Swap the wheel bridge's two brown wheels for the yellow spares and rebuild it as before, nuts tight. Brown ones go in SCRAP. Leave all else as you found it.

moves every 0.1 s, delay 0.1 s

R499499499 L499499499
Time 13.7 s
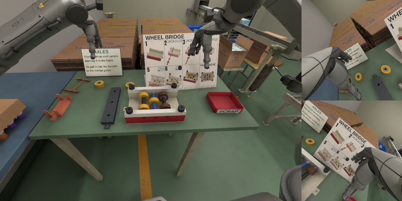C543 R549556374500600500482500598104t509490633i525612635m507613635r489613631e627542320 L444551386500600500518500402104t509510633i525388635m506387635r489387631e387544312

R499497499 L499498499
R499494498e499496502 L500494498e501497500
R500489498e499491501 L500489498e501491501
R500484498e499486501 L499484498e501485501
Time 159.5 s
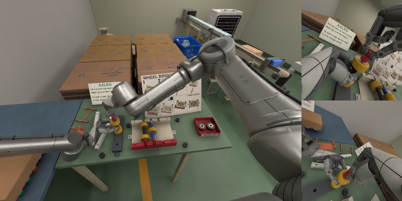C543 R452626357498600501422498562000t517538634i517559636m507549568r489547560e557545350 L452648356585540533536499407012t516464634i526436636m507434635r489453560e362573281

R501507499t502528489i505472486 Lt495484494
R502510499t502528488r500500499e497506500 Lt495483494
R502514499t502528488 Lt495484495
R502516499t503528488 Lt494484495m500509497
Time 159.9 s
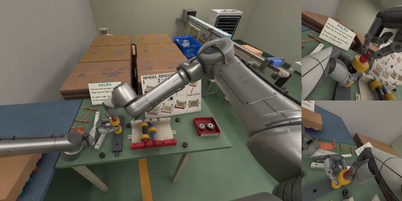C543 R452627358498600502421497562000t517539634i519559636m507549568r489547560e556546351 L452647357585540533537499407012t516463634i526436636m507434635r489453560e361573282

Rt503528489 Lt494484495
R503517499t503528489 Lt494484494
Rt503528489 Lt494484494m499509496
Rt503528489 Lt494484494
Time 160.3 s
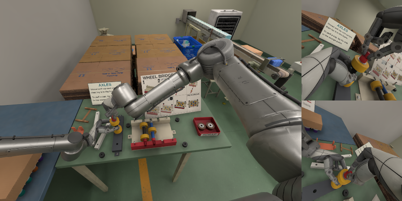C543 R451627358498600502421497562000t517539634i519559636m507549568r489547560e556546352 L451648357585540533537499407012t516463634i526436636m508434635r489453560e361573282

R502516499t503528489 Lt494484494
R502512499t503528489 Lt494484495
R503506499t503528489 Lt494484495
R503501499t503528488 Lt494484495
R502497499t503528488 Lt495484494
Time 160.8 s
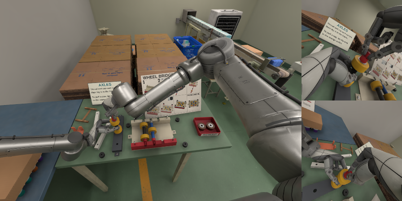C543 R452626357498600501422498562000t517539634i519559636m507549568r489547560e557545351 L452647356586540533536499407012t516464634i526437636m507435635r489453560e361573281

R502496498t503528489 Lt495483494
R501496498t503527489i504472486 Lt495483494
R501496498t503527489 Lt495483494
Rt503527489 Lt495483494
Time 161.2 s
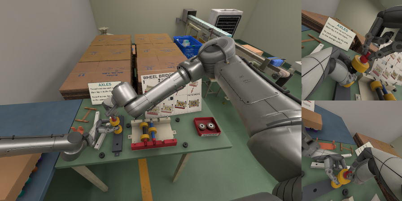C543 R452626357498600501422498562000t517539634i518559636m507549568r489547560e557545350 L452647356585540533536499407012t516464634i526437636m507435635r489453560e362573281

Rt503527489 Lt495483494
Rt503527489 Lt496487495i499505498m499507497
Rt503527489 Lt498495498i500502499m500503499
Rt503527489 Lt500501500i500499500m500499500
Rt503527489
Rt503527489 Li500499500m500499500
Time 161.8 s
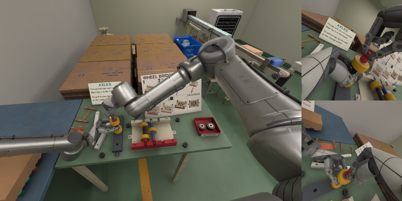C543 R452626357498600501422498562000t517539634i518559636m507549568r489547560e557545350 L452647356585540533536499407015t516466634i526435636m507433635r489453560e362573281

Rt503527489 Lt500501500i500499500m500499500
Rt503527489 Lt500502500i500497500m500497500
Rt503527489 Lt499507500i500493500m500493500r500501503
Rt503527489 Li500493500m500494500r500501505
Rt503527489 Lt499504500m499497500r500501506
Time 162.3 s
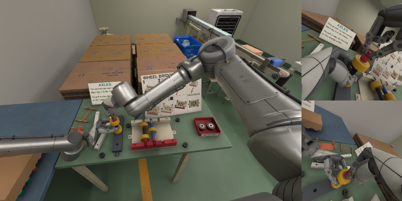C543 R452626357498600501422498562000t517539634i518559636m507549568r489547560e557544350 L452647356585540533536499407025t515470634i526430636m508428635r489454562e362573281

Rt503527489 L501499499501500500500t500501500r500501506
Rt503527489 L500500499503500495500r500502505
Rt503527489 L499501499505500489500r500502504
Rt503527489 L499501498506499488500
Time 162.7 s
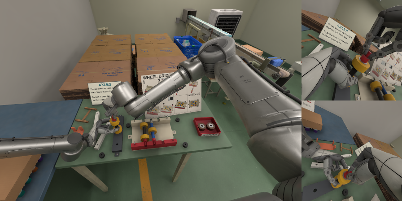C543 R452626357498600501422498562000t517539634i518559636m507549568r489547560e557544350 L452647356587535534536499407029t515472634i526427636m507426635r489456570e360579276

Rt503527489 L499501497505499489500
Rt503527489 L500500498503500493500
Rt503527489
Rt503527489
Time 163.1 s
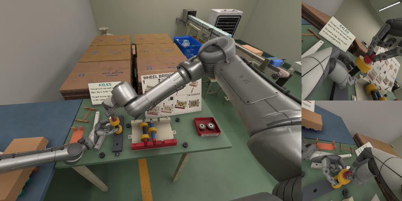C543 R452626357498600501422498562000t517539634i518559636m507549568r489547560e557544350 L451647356591521535536500407029t515472634i526427636m507426635r489457571e361587271

Rt503527489
Rt503527489
Rt503527489 Li500502500m500501500
Rt503527489 Lt501496500i500506499m500504500
Rt503527489 Li500506499m500504500
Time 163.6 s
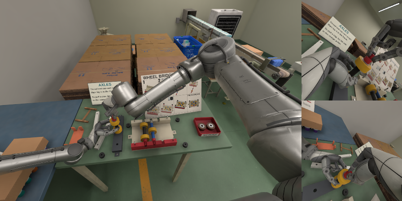C543 R452626357498600501422498562000t517539634i518559636m507549568r489547560e557544350 L451647356591521536536500407028t515472634i526428636m507427635r489457571e361587271

Rt503527489 Li500505500m500504500
Rt503527489 Lt500497500i500503500m500504500
Rt503527489 Li500504500m500504500
Rt503527489 Lt500497500i499505500m500504500
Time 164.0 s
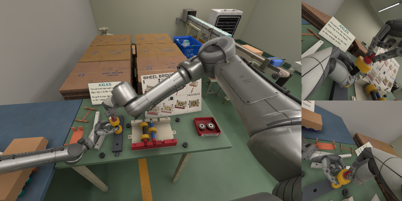C543 R452626357498600501422498562000t517539634i518559636m507549568r489547560e557544350 L451647356591521536537500407018t516467634i526434635m507432635r489457571e361587271

Rt503527489 Lt501497500i499500500m500504500
Rt503527489 Lt500501500m500505500
Rt503527489 Lt500495499i499504499m500502499
Rt503527488 Lt501488497i499509498m500505497r500500497
Rt503527488 Lt502481494i499511497m500508496
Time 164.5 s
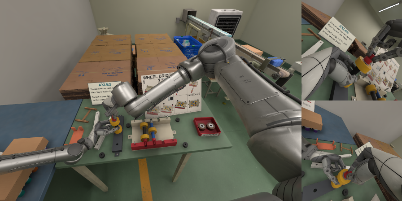C543 R452626357498600501422498562000t517539634i518559636m507549568r489547560e557544350 L451647356591521536537500407015t516467634i525436636m507435636r489457571e361587271

Rt503527489 Lt501482494r500500497
Rt503527489 Lt502482494i498510496m499509496r500500497
Rt503527489 L501499499t501482494r500500497
Rt503527489 Lt501483494r500500497
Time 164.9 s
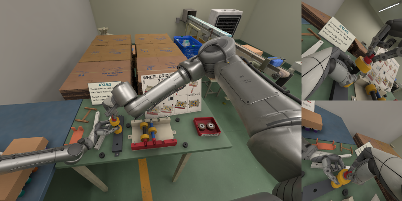C543 R452626357498600501422498562000t517539634i518559636m507549568r489547560e557544350 L451647356591521536537500407013t516465634i526436636m507436635r489457566e361587271

Rt503527489 Lt501482494r500499497
Rt502522491i504477489 Lt501482495r500499497
Rt501509498i501491497 Lt501482495r500499497
R501499499t500499500i501500500 Lt501482495r500499498
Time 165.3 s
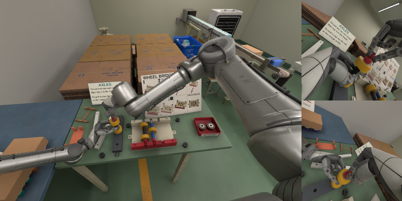C543 R452626357498600501422498562000t517539634i517559636m507549568r489547560e557545350 L451647356591521536537500407013t516465634i525436635m506436635r489456563e361587271

Ri501501500 Lt501482494
R502499499 Lt501482494r500498499
Rt500500499i500501500 Lt501482494
R502497499t500498500i500502500 Lt501482494
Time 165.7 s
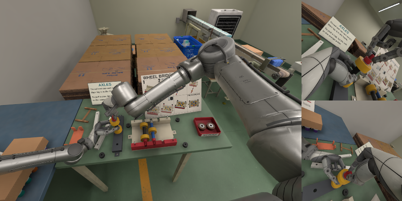C543 R452626357498600501422498562003t516536634i518561636m507549568r489547560e557545350 L451648356591521536537500407013t516465634i525436635m506436635r489454561e361587271

R501483499t499495499i499507499m500500502r500499503 Lt501482494m500508497
R503469500499501501500t499492500i499510499m500500504r500499505e504474498 Lt501482494
R518471506490504501500t498490500i498511500m500499504r500499506 Lt501482494
R536480513480507502500t499494500i499508500m500499508r500499506 L501497499t501482494
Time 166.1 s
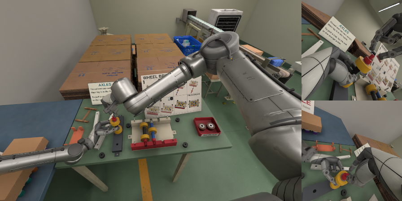C543 R454618357497600499422499563013t515530634i518569635m507548571r489546564e561536349 L451648356591521536536500407013t516465634i525436635m507436635r489453560e361587271

R549490517476508505500t500498500i499504500m499500505r501499505 L502489499t501482494
R555497518476508507500m499501504r501498504 L503478500500501500500t501482494
R556501516480506509500m500500502e547494488 L510470502498507501500t501482494
R556503513485504510500m500500502e546498486 L517468504496516503500t501482494
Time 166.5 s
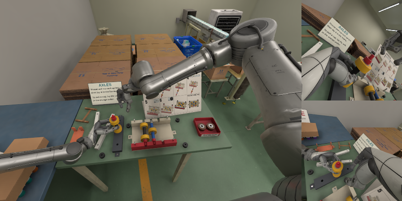C543 R474615363487593466429516569019t515526634i516576635m507548577r489544570e583531345 L452642356592521534535499406013t516465634i525436635m507436635r489453560e359581272

R556503509489502511500m500500502r500500501 L526470506497524505500t501482494
R557504507492501511500m500500502 L532473507498529506500t501482494
R556506505496500510500 L536479506499530508500t501482494
R556507503499499509500 L536485506502530511500t501482494i499510497e518540509
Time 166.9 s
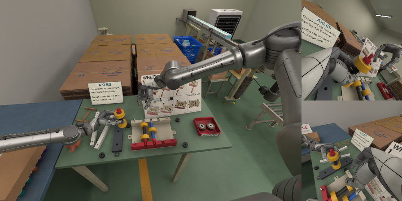C543 R497616367471584453429514569019t515526634i516576635m507547579r490543571e606536336 L464630357596529498499497400013t516465634i525437635m507436635r489453560e361576279

R556507500503497508500 L533490505505528513500t501482494e525540517
R555506498505496506500 L532492503507527513500t501482494e529523529
R554507497507496504500 L532494503508527514500t501482494e532504540
R553508496510495502500 L532497502508526515500t501482494
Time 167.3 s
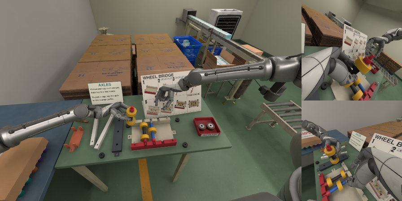C543 R521619368463582457425502567019t515526634i516576635m507547580r490543571e625543322 L478628358579548463458499409013t516465634i526437636m507436635r489453560e372586290

R552508494512494499500 L530500501508525517500t501481494
R552508492513493496500e523499472 L529502500509524518500t501481494
R551508491514492493500e519495474 L527502500509524518500t501481494
R550509490515491491500e516491475 L526504498509524519500t501482494
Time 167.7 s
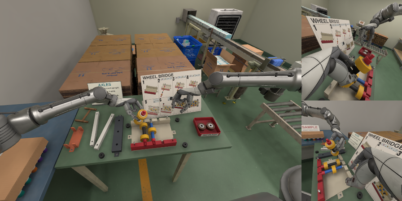C543 R544623366469590470420492559019t515526634i516576635m507547580r490543571e636543308 L489630358546570446427495431013t516465634i526437636m507436635r489453560e388579308

R549510489516491488500 L526505498510523520500t501482494
R547510488517491485500 L526506498510522520500t501481494
R540508488516491485500 L524507497510522520500t502481494
R531506490513492487500 L523508496511522520500t502482494
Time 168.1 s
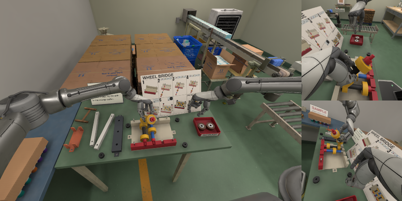C543 R566628362489599491411495546019t515526634i516576635m507547580r490543571e642537295 L499634358503585448412478458013t516465634i526437636m507436635r489453560e409570322

R518503494508495491500 L523509496511521520500t502482494
R505501497 L522510495511521521500t502482494e559481516
L522511495512521521500t502482494e559483511
L522512494513520520500t502482494e559488507
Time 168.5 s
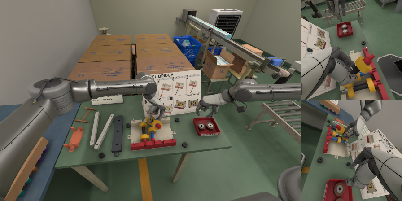C543 R573630361500600500408500540019t515526634i516576635m507547580r490543571e643536292 L507639357462586467413455482013t516465634i526437636m507436635r489453560e433563329

L521513493513520520500t502482494
L519513493513520520500t502482494
L515515494511516517500t502482494
L510518495508512512500t502482494
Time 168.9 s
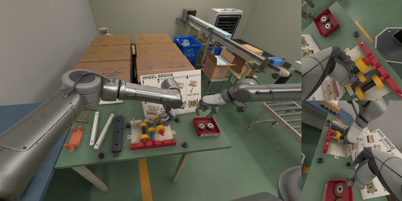C543 R573630361500600500408500540019t515526634i516576635m507547580r490543571e643536292 L514645356432573498427432496013t516465634i527436636m507436635r489453560e455561328

L505512496505507506500t502482494
Lt502482494
L499499499t502482494i497511496
Lt502482494
